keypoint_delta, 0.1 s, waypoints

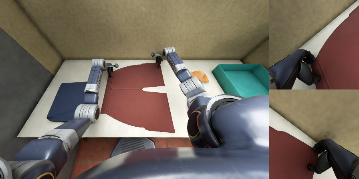R 220 598 669, 0 100 0, 0 0 100, 51, tips 15 14 125, 21 80 125, 4 80 125, -12 81 122, -28 83 109. L -208 598 551, 0 100 0, 0 0 -100, 52, tips 15 -13 124, 21 -80 125, 4 -80 125, -12 -81 122, -27 -83 109. Base. Head -14 57. Camera 614, 0 84 54, 100 0 0

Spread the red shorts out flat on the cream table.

R500503499499500508499501491t500505500i500495500m500495500r500495500l500495500 L500503500500500506500500490t500495500i500505500m500505500r500505500l500506500 B500500500 E499499
